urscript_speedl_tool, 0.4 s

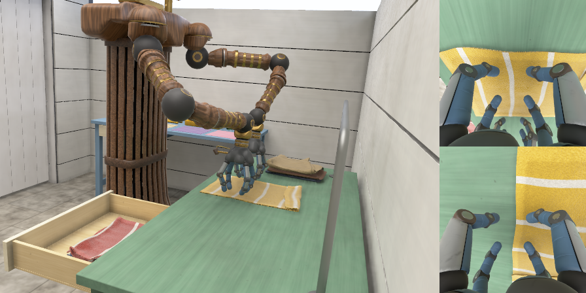R 103 492 1400, -6 98 -16, 90 12 42, 84, tips 0 -52 179, 52 0 179, 0 52 178, -52 0 179. L 178 491 1610, -6 98 -16, 90 12 41, 85, tips 0 52 179, 52 0 179, 0 -52 179, -52 0 179. Base. Camera 1343, 2 22 98, 100 -7 0

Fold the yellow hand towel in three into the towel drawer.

speedl(in_tool([0.010, 0.014, 0.041, 0.00, 0.00, 0.00]), a=5) # right
rq_move(145) # right
set_thumb([0.000, 0.000, 0.000]) # right
set_index([0.000, 0.000, 0.000]) # right
set_middle([0.000, 0.000, 0.000]) # right
set_ring([0.000, 0.000, 0.000]) # right
speedl(in_tool([0.012, 0.013, 0.041, 0.00, 0.00, 0.00]), a=5) # left
rq_move(144) # left
set_thumb([0.000, 0.000, 0.000]) # left
set_index([0.000, 0.000, 0.000]) # left
set_middle([0.000, 0.000, 0.000]) # left
set_ring([0.000, 0.000, 0.000]) # left
set_base([0.000, 0.000, 0.000])
